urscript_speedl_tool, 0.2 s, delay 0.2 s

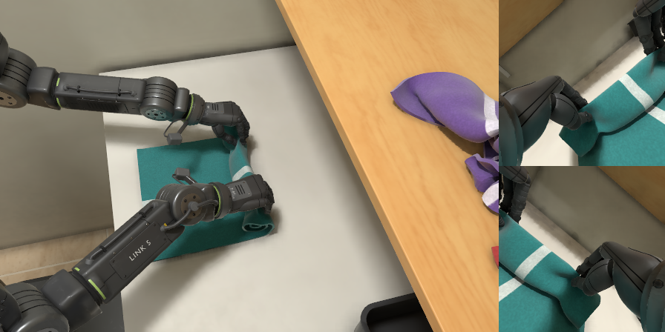R 51 793 504, 37 89 25, 83 -44 33, 1, tips 14 26 104, 18 39 104, 3 40 107, -11 39 102, -23 40 92. L 11 794 653, 44 90 -4, -89 44 -13, 4, tips 12 -25 104, 18 -42 106, 4 -41 107, -11 -40 103, -23 -40 92. Base. Camera 851, 3 81 59, 100 -4 0

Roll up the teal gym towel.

speedl(in_tool([0.007, -0.055, -0.030, -0.49, 0.00, -0.02]), a=5) # right
rq_move(255) # right
set_thumb([0.000, 0.000, 0.000]) # right
set_index([0.000, 0.000, 0.000]) # right
set_middle([0.000, 0.000, 0.000]) # right
set_ring([0.000, 0.000, 0.000]) # right
set_little([0.000, 0.000, 0.000]) # right
speedl(in_tool([0.011, 0.046, -0.034, 0.50, 0.04, 0.01]), a=5) # left
rq_move(254) # left
set_thumb([0.000, 0.000, 0.000]) # left
set_index([0.000, 0.000, 0.000]) # left
set_middle([0.000, 0.000, 0.000]) # left
set_ring([0.000, 0.000, 0.000]) # left
set_little([0.000, 0.000, 0.000]) # left
set_base([0.000, 0.000, 0.00])
